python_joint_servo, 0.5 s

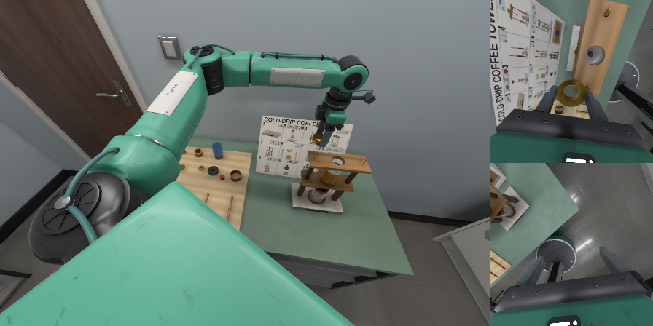R joints 109 64 -94 118 -77 97 -125, 487 -312 1149, 0 0 -100, 0 -100 0, 110. L joints 98 29 -94 88 97 -89 -1, 638 120 1087, 0 0 -100, -87 -50 0, 57. Torso joints 686. Base. Head 38 49. Camera 117 47 1474, 51 41 -76, 62 -78 0
right.servo_j([1.902, 1.112, -1.647, 2.060, -1.338, 1.695, -2.185])
right.gripper.move(0.110)
left.servo_j([1.715, 0.511, -1.647, 1.545, 1.695, -1.562, -0.020])
left.gripper.move(0.057)
torso.move(0.686)
base.move(0.000, 0.000, 0.000)
head.move(0.668, 0.854)

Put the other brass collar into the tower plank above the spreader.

right.servo_j([1.901, 1.112, -1.647, 2.062, -1.339, 1.694, -2.183])
left.servo_j([1.681, 0.328, -1.649, 1.447, 1.678, -1.531, 0.064])
left.gripper.move(0.051)
